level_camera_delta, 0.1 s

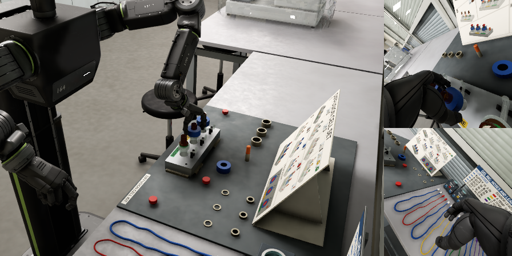R -274 576 598, 0 100 0, 99 0 -16, 42, tips 13 12 105, 20 66 105, 5 67 105, -8 33 55, -18 33 50. L 25 704 1091, 0 100 0, -78 0 -63, 55, tips 13 -5 105, 20 -73 105, 5 -73 105, -8 -34 55, -18 -33 50. Base. Camera 1602, 1 54 84, 100 -3 0

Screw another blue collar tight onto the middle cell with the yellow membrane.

R500500500500500500501t500501500i500500500m500500500r500500499l500500500 L500500500500500500494t500496500i500506500m500505500r500500500l500500500 B500500500
